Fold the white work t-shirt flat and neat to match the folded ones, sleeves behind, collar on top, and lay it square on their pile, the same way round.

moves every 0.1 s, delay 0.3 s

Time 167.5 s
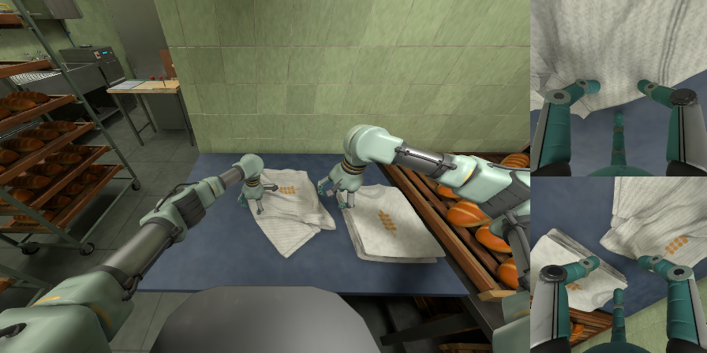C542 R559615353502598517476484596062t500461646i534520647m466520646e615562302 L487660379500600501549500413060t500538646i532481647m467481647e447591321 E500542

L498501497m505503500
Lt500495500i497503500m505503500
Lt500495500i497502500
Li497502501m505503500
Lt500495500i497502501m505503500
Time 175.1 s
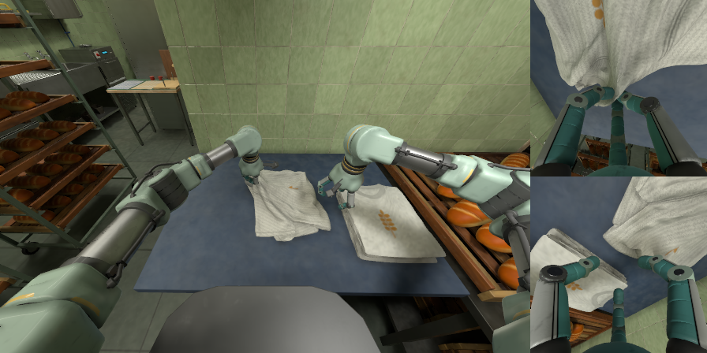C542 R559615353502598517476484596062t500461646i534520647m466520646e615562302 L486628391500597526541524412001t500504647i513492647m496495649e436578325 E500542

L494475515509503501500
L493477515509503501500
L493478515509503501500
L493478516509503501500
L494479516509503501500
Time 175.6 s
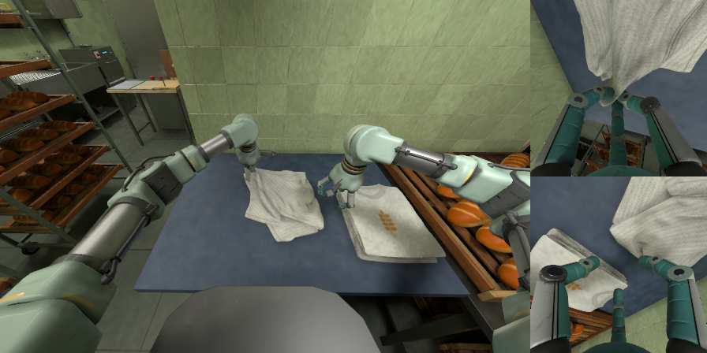C542 R559615353502598517476484596062t500461646i534520647m466520646e615562302 L483617399500592540535537414001t500504647i513492647m496495649e434573325 E500542

L493480516509503501500
L493481515508503501500
L493482515508502502500
L494483515508502502500
L494484514508502501500
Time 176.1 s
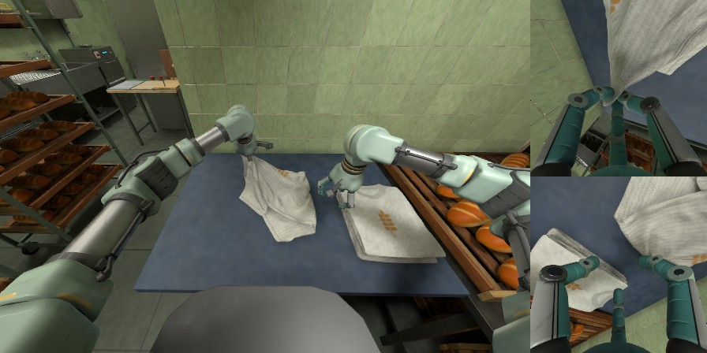C542 R559615353502598517476484596062t500461646i534520647m466520646e615562302 L481608408501585552530549418001t500504647i513492647m496495649e433570326 E500542

L494485513507502501500
L494486512507502501500
L495488511506502501500
L496492506
hold
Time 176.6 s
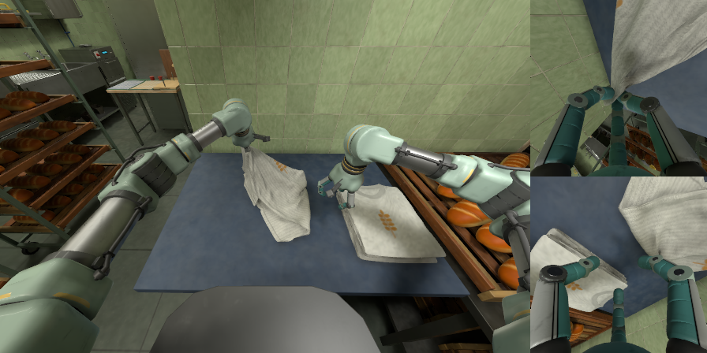C542 R559615353502598517476484596062t500461646i534520647m466520646e615562302 L479601415500579561526559424001t500504647i513492647m496495649e432568326 E500542

L499497499501500500500
L499498498
hold
hold
hold
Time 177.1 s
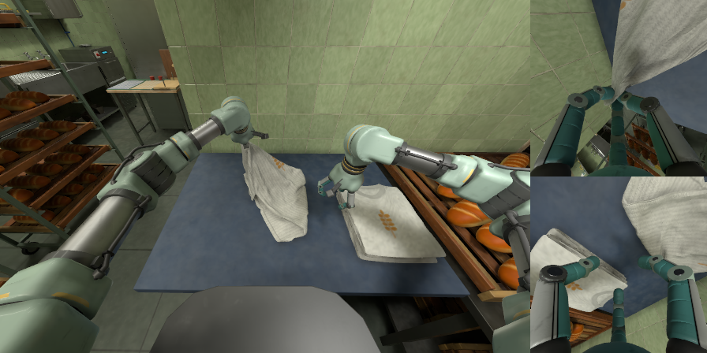C542 R559615353502598517476484596062t500461646i534520647m466520646e615562302 L478600417501577564525562426001t500504647i513492647m496495649e432567326 E500542

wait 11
R494500497500501500500t500501500i499499500m501500500
R488502496499503500500t500509498i488493497m511494497
R483504495499504500500t500503500i497499500m503499500
R481505495499505500500t500511498i486492496m513492497
R480506495499505501500t500497501i504502501m497502501
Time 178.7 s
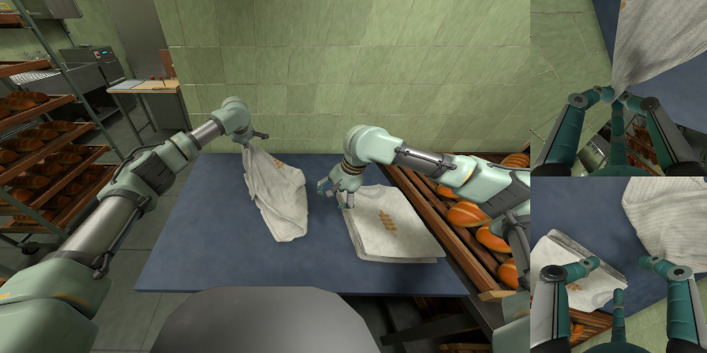C542 R558615353502598517477484596061t500461646i533519647m466519646e615562302 L478600417501577564525562426001t500504647i513492647m496495649e432568326 E500542

R479506495499505501500t500497501
R478507494499506501500
R478508494499506501500
R477509494499506501500
R477510494498506501500m499500501
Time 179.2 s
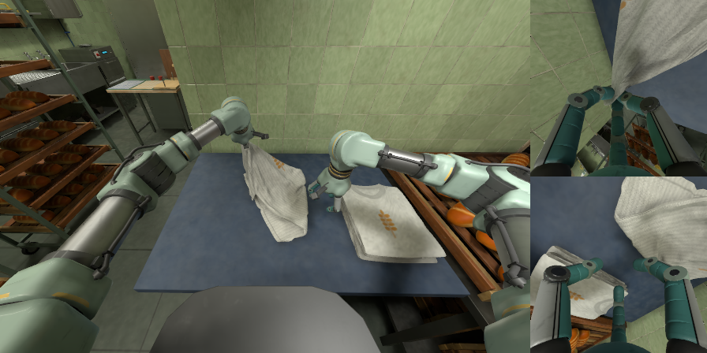C542 R549618351503599515485485598052t500465646i529517646m471517646e610563306 L478600417501577564525562426001t500504647i513492647m496495649e432567326 E500542

R477510493498507501500
R477511494498507501500
R478512494499508500500
R479513494499508500500
R479513494498508501500
